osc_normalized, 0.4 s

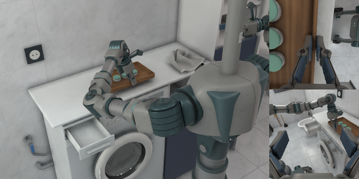R 278 -316 333, 41 91 -7, 90 -41 -11, 96. L 552 -22 49, -3 -34 -94, -100 6 1, 7. Base. Camera -529 762 925, 66 -49 -57, -60 -80 -1

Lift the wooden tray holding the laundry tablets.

[0.000, 0.000, 0.000, 0.000, 0.000, 0.000, -1.00, 0.001, 0.004, 0.032, 0.000, 0.000, 0.000, 1.00, 0.000, 0.000, 0.000]
